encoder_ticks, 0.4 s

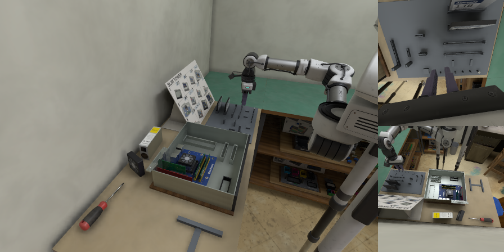R joints 82 105 -86 100 -74 91 -13, 674 -251 119, 0 1 -100, 53 -85 0, 19. Torso joints 556. Base. Camera 228 666 623, 56 -61 -56, -73 -68 0
2981,3246,1070,3191,1207,3084,1903,19,556,0,0,2048

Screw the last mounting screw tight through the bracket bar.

3005,3235,1047,3050,1184,3098,1809,19,556,0,0,2048
